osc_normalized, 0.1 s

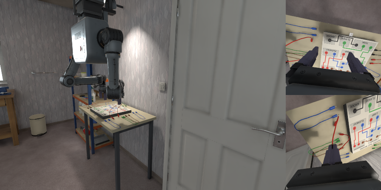R 289 108 991, 14 23 -96, 12 96 25, 2. L 220 324 1012, 0 0 -100, 0 100 0, 94. Base. Camera -415 -1071 1355, 63 75 -20, 76 -65 2

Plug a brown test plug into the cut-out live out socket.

[0.002, -0.084, -0.082, -0.054, 0.025, 0.006, 1.00, 0.000, 0.000, 0.000, 0.000, 0.000, 0.000, -1.00, 0.000, 0.000, 0.000]
